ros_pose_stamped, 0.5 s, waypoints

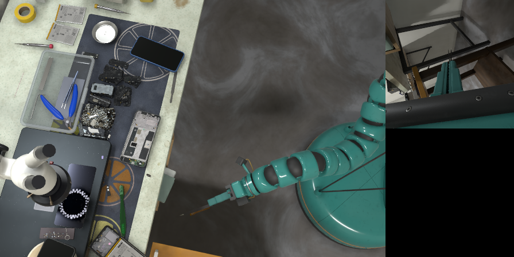R 638 298 581, 77 46 -44, -34 -28 -90, 1. Camera 670 532 1913, 6 -33 -94, -98 -20 1
pose: {position: {x: 0.6383, y: 0.2978, z: 0.5805}, orientation: {x: -0.751, y: 0.394, z: -0.275, w: 0.453}}
gripper: {position: 0.0013}

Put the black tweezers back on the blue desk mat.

pose: {position: {x: 0.6142, y: 0.2553, z: 0.7207}, orientation: {x: -0.817, y: 0.262, z: -0.369, w: 0.358}}
gripper: {position: 0.0036}
